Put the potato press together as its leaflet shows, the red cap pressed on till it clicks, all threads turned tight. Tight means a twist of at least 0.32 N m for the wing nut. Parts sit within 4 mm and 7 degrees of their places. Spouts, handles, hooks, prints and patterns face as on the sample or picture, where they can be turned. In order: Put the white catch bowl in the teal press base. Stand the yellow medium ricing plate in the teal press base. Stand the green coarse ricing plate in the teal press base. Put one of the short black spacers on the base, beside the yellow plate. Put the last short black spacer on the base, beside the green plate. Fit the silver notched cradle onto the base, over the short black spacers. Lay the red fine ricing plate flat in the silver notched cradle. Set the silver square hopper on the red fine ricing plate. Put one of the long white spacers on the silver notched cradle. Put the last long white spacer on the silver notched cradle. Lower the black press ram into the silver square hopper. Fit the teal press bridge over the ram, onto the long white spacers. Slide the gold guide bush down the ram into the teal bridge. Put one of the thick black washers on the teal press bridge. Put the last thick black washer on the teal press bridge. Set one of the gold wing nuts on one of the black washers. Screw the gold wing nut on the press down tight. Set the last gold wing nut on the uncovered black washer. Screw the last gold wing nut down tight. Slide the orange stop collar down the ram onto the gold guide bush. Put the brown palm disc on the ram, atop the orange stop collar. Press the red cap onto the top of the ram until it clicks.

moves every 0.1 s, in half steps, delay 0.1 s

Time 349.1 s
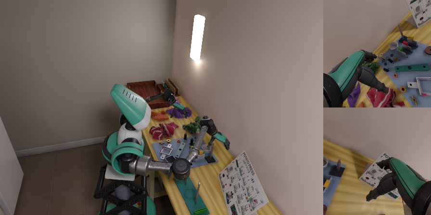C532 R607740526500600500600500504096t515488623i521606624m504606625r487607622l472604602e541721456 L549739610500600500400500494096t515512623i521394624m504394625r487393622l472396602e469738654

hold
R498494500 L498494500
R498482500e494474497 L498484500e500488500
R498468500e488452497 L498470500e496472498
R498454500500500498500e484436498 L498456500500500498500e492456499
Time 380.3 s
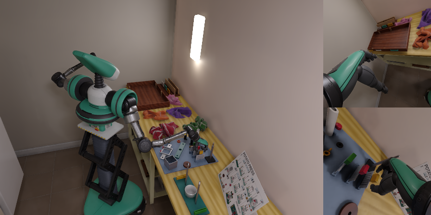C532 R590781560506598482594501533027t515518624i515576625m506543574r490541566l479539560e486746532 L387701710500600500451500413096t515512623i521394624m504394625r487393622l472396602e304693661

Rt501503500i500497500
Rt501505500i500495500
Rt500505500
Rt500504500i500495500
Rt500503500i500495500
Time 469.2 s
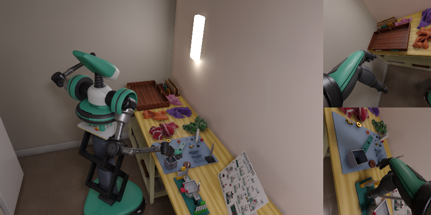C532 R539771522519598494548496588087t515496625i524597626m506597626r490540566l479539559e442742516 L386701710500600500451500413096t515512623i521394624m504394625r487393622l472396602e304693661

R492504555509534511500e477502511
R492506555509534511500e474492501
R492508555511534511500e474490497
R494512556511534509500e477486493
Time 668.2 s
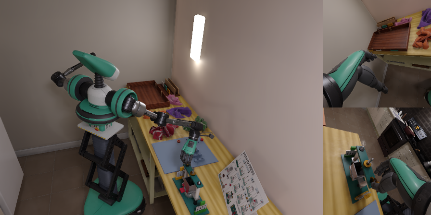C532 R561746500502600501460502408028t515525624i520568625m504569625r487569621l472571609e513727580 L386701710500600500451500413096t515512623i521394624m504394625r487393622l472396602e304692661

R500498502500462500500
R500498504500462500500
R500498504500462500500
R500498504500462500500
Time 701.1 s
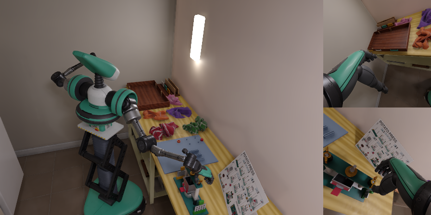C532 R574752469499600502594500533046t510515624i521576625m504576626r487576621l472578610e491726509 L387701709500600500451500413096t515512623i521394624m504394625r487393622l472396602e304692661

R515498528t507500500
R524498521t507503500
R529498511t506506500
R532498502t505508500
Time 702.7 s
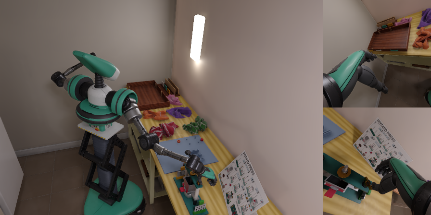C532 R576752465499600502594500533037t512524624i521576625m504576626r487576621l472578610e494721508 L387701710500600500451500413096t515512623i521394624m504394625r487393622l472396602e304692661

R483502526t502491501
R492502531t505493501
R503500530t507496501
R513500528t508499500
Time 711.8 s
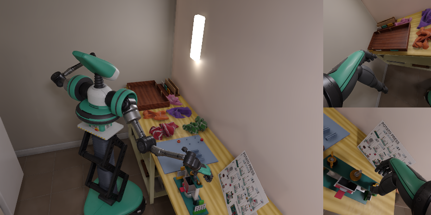C532 R574753472499600502594501533048t514513625i521576625m504576626r487576621l472578610e492728511 L386701709500600500451500413096t515512623i521394624m504394625r487393622l472396602e304692661

R498500502t508512499
Rt508515499
Rt507514499
Rt506513498
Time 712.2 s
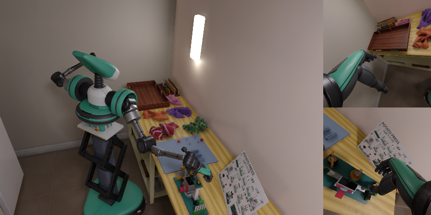C532 R573753472499600502594501533045t516516625i521576625m504576626r487576621l472578610e491728511 L386701709500600500451500413096t515512623i521394624m504394625r487393622l472396602e304692661

hold
Rt505513498
R500498504500492498500t501504500i500495500m500494500r500495500l500497500
R490498501500478498500t499501500
R483500494498466498500i500495500m500494500r500495500l500497500
R477500489498462500500t499503500i500499500m500500499r500495500l500495500
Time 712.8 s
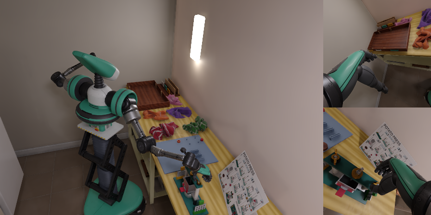C532 R572753472499600502590500543039t516517625i521571625m504571626r487572621l472576610e491726509 L386701710500600500451500413096t515512623i521394624m504394625r487393622l472396602e304692661

R479500490500470500500t500509499i500497499m500499499r500498500
Rt500502500i500498500m500498500l500500499
Rt500505500l500499500
Rt500503500i500499500m500499500l500499500
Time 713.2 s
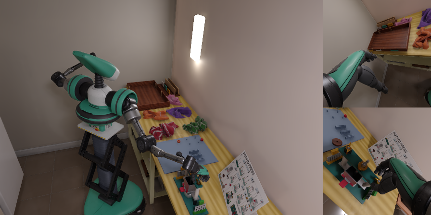C532 R568753470500600501581499558031t515522624i521568625m504569625r487569621l472573609e492723507 L386701709500600500451500413096t515512623i521394624m504394625r487393622l472396602e304692661

Rt500502500i500499500
R500500498t500505500i500495500m500495500r500495500l500495500
R499498492
R499498492t500504500i500495500m500495500r500495500l500495500
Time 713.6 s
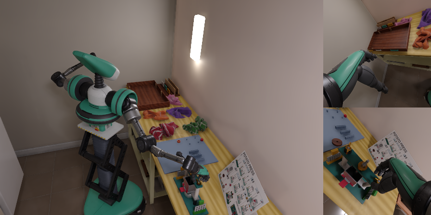C532 R568753470500600501582500558024t515527624i521565625m504566625r487566622l472569609e492722507 L387701710500600500451500413096t515512623i521394624m504394625r487393622l472396602e304692661

Rt499504500i500495500m500495500r500495500l500494500
Rt499504500i500495500m500495500r500495500l500494500
Rt500504500i500495500m500500499r500495500l501494500
Rt500504500i500495500m500501499r500495500l501494500
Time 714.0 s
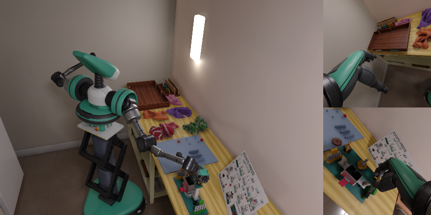C532 R568753469500600501582500558013t515532624i521559625m504561626r487560622l472562610e492722507 L386701710500600500451500413096t515512623i521394624m504394625r487393622l472396602e304692661

R498500498t500504500i500495500r500495500l500494500
Rt500505500i500494500r500495500l500494500
Rt500505500i500498500r500499500
Rt500505500i500499499
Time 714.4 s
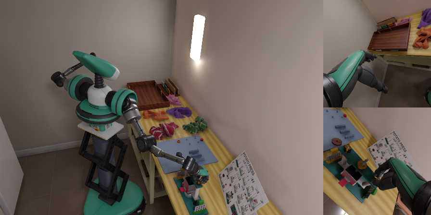C532 R568753469500600501582499558007t515537625i521555626m504563625r487556622l472554610e492722507 L386701710500600500451500413096t515512623i521394624m504394625r487393622l472396602e304692661

R500500500500508500500t500505498i499494498m500499500r501498499l500501500
R502502500500524500500t502515494i499488496m500496499r501496499
R502502502500534500500t503524489i499483494m500493498r501495498
R502502502500538500500t503527487i499484493m500493497r501494497
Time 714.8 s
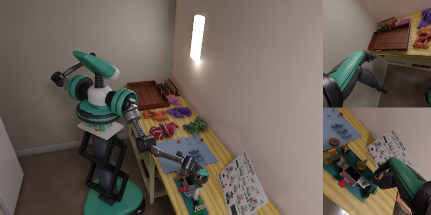C532 R569753469500600501587500549004t515538624i521552626m504562625r487557623l472554610e490726509 L386701710500600500451500413096t515512623i521394624m504394625r487393622l472396602e304692661

R504502502500538500500t504528487r501493497l500499500
R504502500500540500500i496487494
R504504500500540500500t506529487
R504504500500540500500
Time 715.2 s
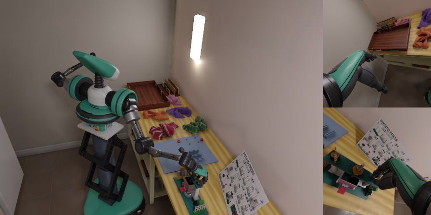C532 R570753470500600501597500522003t513538624i522550625m504562625r488558623l472553610e487733513 L386701710500600500451500413096t515512623i521394624m504394625r487393622l472396602e304692661

R504504498500540500500
R504506498500540500500
R504506498500540500500t508529487i499489496r501491496
R504506498502540500500
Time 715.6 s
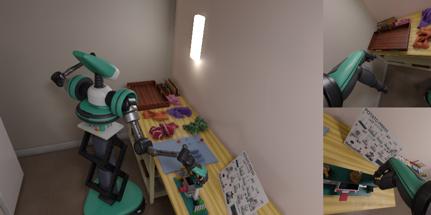C532 R570753470500600501600500498003t512537624i520550625m504562625r488560623l472553610e486736516 L386701710500600500451500413096t515512623i521394624m504394625r487393622l472396602e304692661

R504506498502534500500
R504506498500524502500t510529486
R502506496500518502500
R502506496502516500500
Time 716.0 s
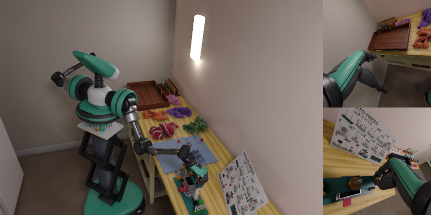C532 R571753470500600501597500475004t511537624i519549625m504562625r488561623l472553610e485739519 L386701710500600500451500413096t515512623i521394624m504394625r487393622l472396602e304692661

R502506496502514500500t512531486i501492496r500490496
R502506498500514502500
R502506498500514502500
R502504498502514500500
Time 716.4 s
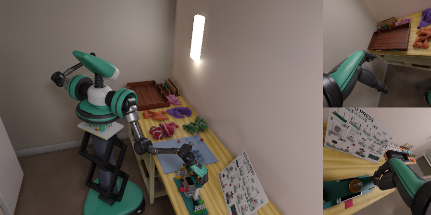C532 R572753470500600501594500465004t512537624i522549625m504562625r487561623l472553610e486740520 L386701710500600500451500413096t515512623i521394624m504394625r487393622l472396602e304692661

R502504498502516500500
R502506498500516500500t512531486i498493497r501490496
R502506498500516502500
R502504498500514502500
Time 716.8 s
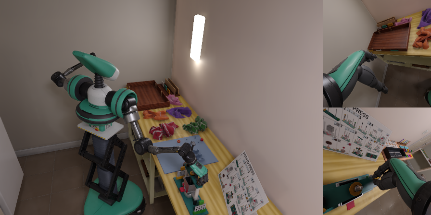C532 R572753470501600501590500457004t512537624i522548625m504562625r487562623l472553610e486740521 L386701710500600500451500413096t515512623i521394624m504394625r487393622l472396602e304692661

R502506496502514500500t514531486
R502506496502516500500
R502504496500516500500
R502506496500516502500
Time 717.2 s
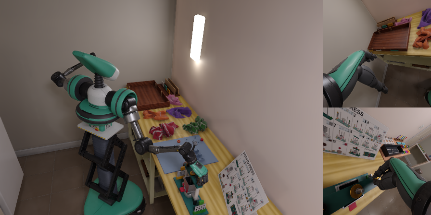C532 R572753470500600501585500448004t512536624i521548625m504563625r488563622l472553610e487741522 L386701710500600500451500413096t515512623i521394624m504394625r487393622l472396602e304692661

R502506496500516502500
R502506496502516500500
R500502498500498500500t516532485i500495498r500490496
hold
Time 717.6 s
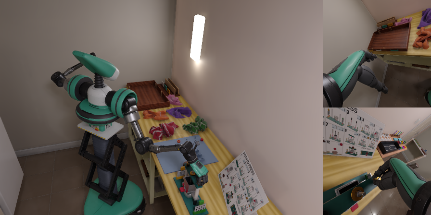C532 R572753470500600501581500441004t512536624i521548624m504563625r488563623l472553610e487741523 L386701710500600500451500413096t515512623i521394624m504394625r487393622l472396602e304692661

hold
hold
R502502498
R502502498500498500500t511521492i499496498m500495498r500494498
R500502498500484500500t503505499i500499500m500499500r500499500
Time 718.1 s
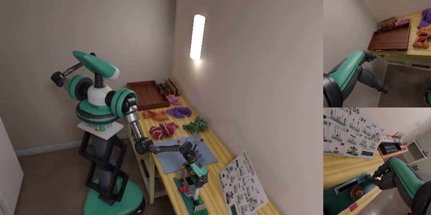C532 R572753470500600501583500445004t513537624i522549625m504563625r488563622l472553610e487741522 L386701710500600500451500413096t515512623i521394624m504394625r487393622l472396602e304692661

R498500500502472500500t500499500i500501500m500501500r500501500l500501500
R498500500502468500500t500499500i500501500m500502500r500502500l500502500
R498502500500472500500t500498500i500501500m500502500r500503500l500503500
R498500500500482500500t500497500i500502499m500503500r500503500l500503500
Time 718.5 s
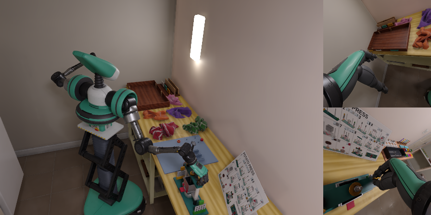C532 R572753470500600502592501460008t513535625i522551625m504564625r487563622l472554610e486740520 L386701710500600500451500413096t515512623i521394624m504394625r487393622l472396602e304692661

Rt501493500i501513501m500506500r500506500l499509500
Rt501491500i500518500m500509500r500508499l500514500
Rt502493500i499514500m500506500r500505499
Ri499506499m500502500r500500499l501507499
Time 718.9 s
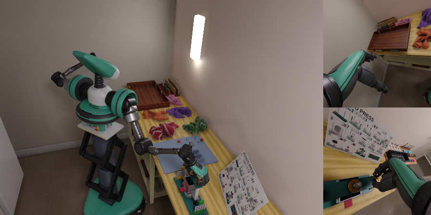C532 R572753470500600502595501468023t513529625i522563626m504571625r487570622l472564610e486739519 L386701710500600500451500413096t515512623i521394624m504394625r487393622l472396602e304692661

Ri499500500m500498500r500497500
R502496500m500496500l500501500
R500486500m500496500
R500478500
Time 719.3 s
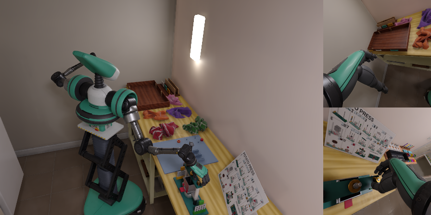C532 R572753470500600502595501467030t515525625i521568625m504571625r487569621l472571609e486739519 L387701710500600500451500413096t515512623i521394624m504394625r487393622l472396602e304692661

R500476500
R500480500
hold
hold
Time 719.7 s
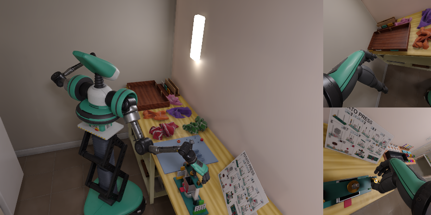C532 R572748470500600502595501467028t515525625i521568626m504569625r487569621l472571609e487738518 L386701710500600500451500413096t515512623i521394624m504394625r487393622l472396602e304692661

hold
Ri500501500
Rt500495501i501508502m500503501r500498499
Rt500482502i501521502m501514502r501484490l502491497
Rt500471500i502527500m502527502r502474473l506476486
Rt500470497i502525497m502531499r502476455l507470467
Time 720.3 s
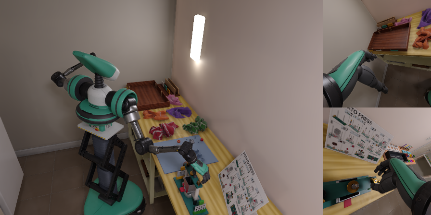C532 R572748470500600502595501467043t515518626i522578628m504574626r488563618l473568609e487738518 L386701710500600500451500413096t515512623i521394624m504394625r487393622l472396602e304692661

Ri502517497m502523498r502490460l503480457
Ri501509498r501498479l501493470
Rl500500485
Rr500500496l500501495
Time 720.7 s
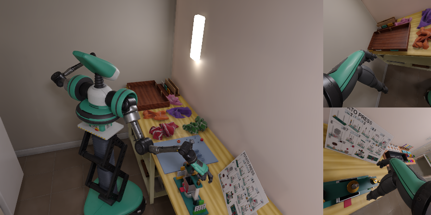C532 R572748470500600502595501467096t515489623i524605624m506605626r490540570l479538565e487738518 L386701710500600500451500413096t515512623i521394624m504394625r487393622l472396602e304692661

R500490500
R500466500
R499440506t500509501i500496501m500496500
R497422522t500514501i500491501m500491500
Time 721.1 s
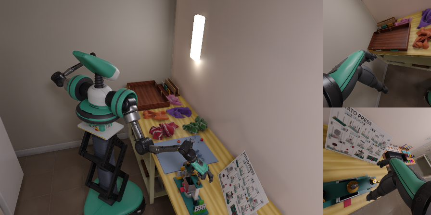C532 R572745470500600502595501467096t515488623i524606624m507606626r490540567l478539560e488737517 L387701710500600500451500413096t515512623i521394624m504394625r487393622l472396602e304692661

R495430544t500515501i500488501m500489500
R489472575500498500500t500513500i500488500m500489500
R487516597500496500500t500513500i500489500m500488500
R488540605t500507500i500489500m500488500
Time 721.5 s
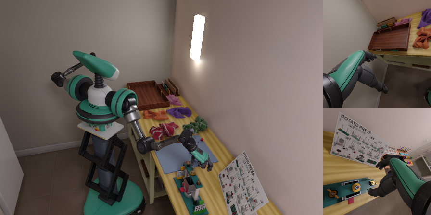C532 R570734482500600501595500468069t515507624i524590626m506593626r490540567l478539560e488739520 L386701709500600500451500413096t515512623i521394624m504394625r487393622l472396602e304692661

R488546603502496502500t500507500i500489500m500488500
R488548603i500496500m500494500
R488546603502496500500i500495500m500495500
R488546603t501500500i500498500m500498500r500500499
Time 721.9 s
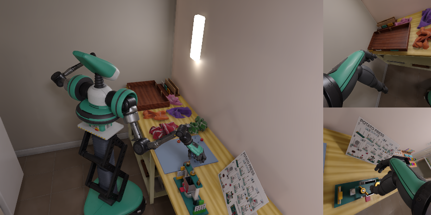C532 R567743504500600501595500470049t515516624i524580626m506580626r490540567l478539560e480748530 L386701710500600500451500413096t515512623i521394624m504394625r487393622l472396602e304692661

R486546603502496500500t501508499i499494499m500495499r500500498l501500499
R486546603t500501500i500499500m500498500r500500499l501500500e460526536
R488546603500496500500
R488546601500496500500r500500501
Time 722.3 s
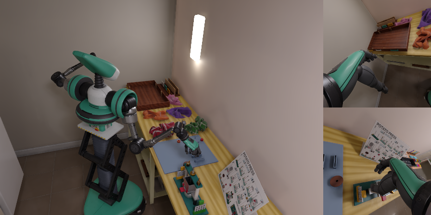C532 R565753526500600501596500472042t515519624i523576625m506576625r490540565l479539559e471754538 L386701710500600500451500413096t515512623i521394624m504394625r487393622l472396602e304692661

R488544601
R488544601502496500500
R486544603
R488544603500496500500e475504511
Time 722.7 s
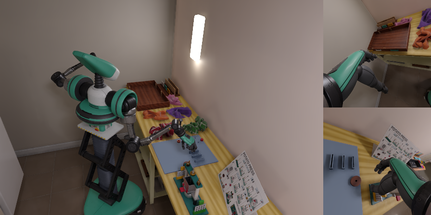C532 R562763548500600501597500475045t515517624i524576626m506577626r490540566l479539560e464758547 L386701710500600500451500413096t515512623i521394624m504394625r487393622l472396602e304692661

R490542604500496500500e487496474
R488544601502496500500e501490456
R488546601e515488457
R488544601502496500500e530486463
